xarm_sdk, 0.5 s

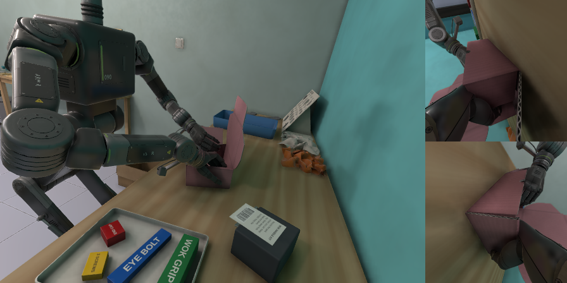R 515 -76 29, 71 9 -70, -19 98 -7, 6, tips 13 37 122, 20 58 123, 4 58 125, -13 58 121, -27 60 109. L 455 129 46, 87 18 -46, -21 98 0, 0, tips 14 -40 123, 21 -54 125, 3 -52 126, -12 -51 122, -27 -50 109. Base. Camera 581 -698 423, -15 92 -37, 97 21 12
right.set_servo_cartesian([514.8, -76.4, 29.2, -174.5, 45.7, -165.0])
right.set_gripper_position(51)
right.move_thumb(13.1, 37.3, 122.3)
right.move_index(20.4, 58.5, 122.7)
right.move_middle(4.1, 57.8, 124.7)
right.move_ring(-12.7, 58.0, 121.0)
right.move_little(-27.3, 60.1, 109.1)
left.set_servo_cartesian([455.4, 129.4, 46.4, 179.9, 62.8, -168.2])
left.set_gripper_position(0)
left.move_thumb(13.8, -40.3, 122.8)
left.move_index(20.8, -54.3, 125.3)
left.move_middle(3.3, -51.8, 125.7)
left.move_ring(-12.2, -50.7, 121.9)
left.move_little(-27.1, -49.8, 109.4)
base.move(0.0, 0.0, 0.0)

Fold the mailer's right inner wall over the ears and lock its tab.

right.set_servo_cartesian([512.9, -75.1, 19.3, -173.9, 47.2, -164.6])
right.set_gripper_position(0)
right.move_thumb(18.1, 61.3, 111.3)
right.move_index(20.3, 51.4, 120.7)
right.move_middle(4.1, 51.8, 121.7)
right.move_ring(-11.7, 54.9, 120.0)
right.move_little(-27.4, 60.9, 109.1)
left.set_servo_cartesian([449.0, 142.0, 50.1, 179.7, 58.2, -165.9])
left.move_thumb(14.8, -40.3, 122.8)
left.move_index(20.7, -53.3, 125.3)
left.move_middle(3.3, -50.8, 125.7)
left.move_ring(-12.2, -49.7, 121.9)
left.move_little(-27.9, -50.5, 109.4)
base.move(-0.1, 0.0, 0.0)
